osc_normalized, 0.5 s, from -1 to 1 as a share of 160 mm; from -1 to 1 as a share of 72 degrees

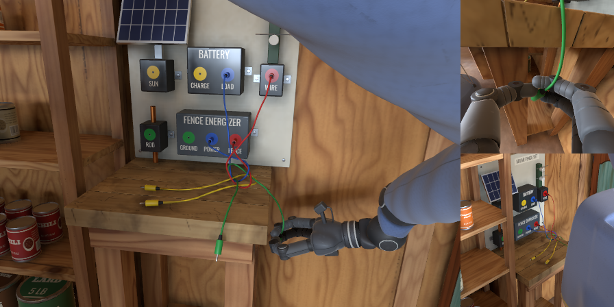R 818 -213 659, -10 94 -33, 99 11 3, 0, tips 0 -10 155, 15 1 156, -15 15 161. Camera 160 -465 1093, 83 48 -29, 50 -86 2

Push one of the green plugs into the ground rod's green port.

[0.018, -0.174, 0.245, -0.038, -0.009, 0.055, 1.00, 0.000, 0.000, 0.000, 0.000, 0.000, 0.000, 0.000, 0.000, 0.000]
